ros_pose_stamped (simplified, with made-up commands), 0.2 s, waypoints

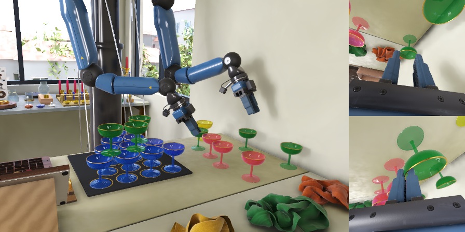R 442 174 738, 41 44 -80, -52 83 19, 7. L 586 340 843, 54 9 -84, -16 99 0, 28. Base. Camera 1281 -541 1070, -79 56 -24, 57 82 4
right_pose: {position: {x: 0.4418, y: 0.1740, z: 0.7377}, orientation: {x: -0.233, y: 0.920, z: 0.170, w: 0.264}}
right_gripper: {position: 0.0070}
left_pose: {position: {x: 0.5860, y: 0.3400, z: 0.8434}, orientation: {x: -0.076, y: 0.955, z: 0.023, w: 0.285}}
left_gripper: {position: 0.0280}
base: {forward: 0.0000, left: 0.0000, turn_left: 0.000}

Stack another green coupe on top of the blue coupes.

right_pose: {position: {x: 0.4409, y: 0.1740, z: 0.7434}, orientation: {x: -0.233, y: 0.920, z: 0.170, w: 0.265}}
right_gripper: {position: 0.0003}
left_pose: {position: {x: 0.5892, y: 0.3402, z: 0.8420}, orientation: {x: -0.071, y: 0.956, z: 0.026, w: 0.285}}
base: {forward: -0.0001, left: -0.0001, turn_left: 0.000}
